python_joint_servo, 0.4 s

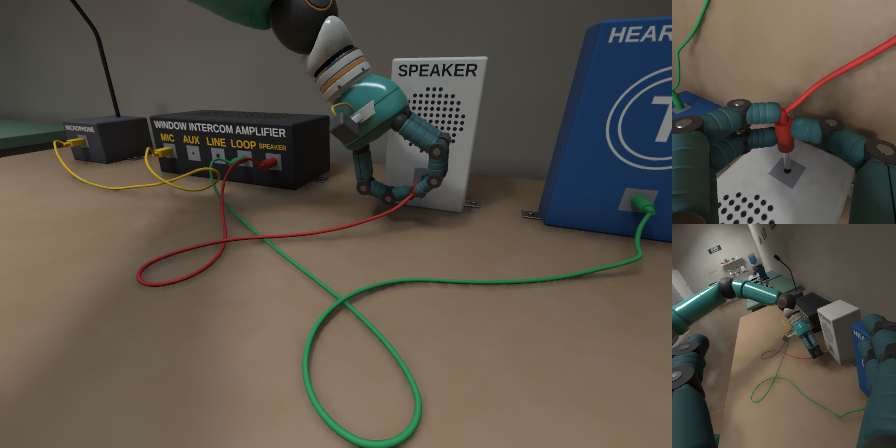R joints 51 50 21 103 -59 80 -108, 482 -215 343, 19 98 -7, 94 -20 -29, 126, tips 0 -75 146, 12 74 147, -12 74 147. L joints 106 62 -96 90 126 -40 -64, 572 89 39, 10 -58 -81, 12 81 -57, 6, tips 0 13 129, 12 -10 130, -12 -11 131. Torso joints 422. Base. Head 23 24. Camera 187 36 168, 84 35 -41, 39 -92 0
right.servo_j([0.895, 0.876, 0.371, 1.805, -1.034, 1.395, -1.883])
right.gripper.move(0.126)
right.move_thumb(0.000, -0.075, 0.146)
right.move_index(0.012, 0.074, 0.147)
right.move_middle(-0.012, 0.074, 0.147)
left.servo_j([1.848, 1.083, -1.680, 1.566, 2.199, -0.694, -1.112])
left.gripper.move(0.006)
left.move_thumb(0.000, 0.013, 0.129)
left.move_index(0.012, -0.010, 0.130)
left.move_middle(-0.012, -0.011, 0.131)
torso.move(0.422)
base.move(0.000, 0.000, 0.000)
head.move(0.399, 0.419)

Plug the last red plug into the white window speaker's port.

left.servo_j([1.837, 1.060, -1.658, 1.510, 2.214, -0.722, -1.139])
left.gripper.move(0.000)
left.move_thumb(0.000, -0.005, 0.117)
left.move_index(0.012, 0.004, 0.122)
left.move_middle(-0.012, 0.007, 0.121)
